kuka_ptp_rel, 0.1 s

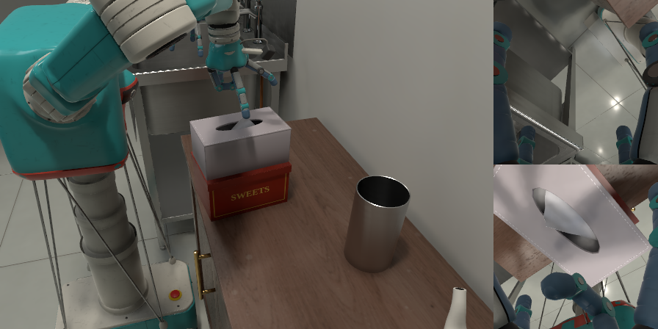R joints 126 78 -99 126 -63 79 60, 360 -238 263, 9 0 -100, -99 -12 -9, 66, tips 0 -97 106, 78 0 120, 0 -17 79, -79 0 120. L joints 90 62 -56 123 -70 101 -7, 352 192 247, 0 0 -100, 0 -100 0, 126, tips 0 73 123, 73 0 123, 0 -73 123, -73 0 123. Torso joints 393. Camera 192 -976 613, 22 80 -56, 96 -26 0

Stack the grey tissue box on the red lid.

R: PTP_REL {A1 2.50, A2 0.92, A3 -0.53, A4 1.21, A5 1.78, A6 0.55, A7 0.49}
R: GRIP(66.1)
L: PTP_REL {A1 -0.03, A2 0.02, A3 0.00, A4 -0.04, A5 -0.01, A6 0.00, A7 -0.06}
